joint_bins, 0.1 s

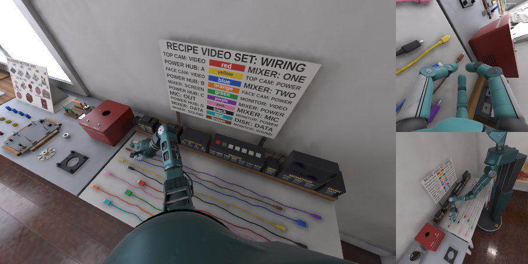R joints 2 32 69 50 -106 1, 623 158 56, 55 66 -51, 83 -36 43, 19, tips 0 -18 152, 15 9 152, -15 9 152. Torso joints 673. Base. Head -18 50. Camera 104 -23 714, 61 -20 -76, -30 -95 0

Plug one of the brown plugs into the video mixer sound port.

128 129 124 127 130 126 33 128 128 128 128 128 128 128 128 128 128 128 128 128 128 128
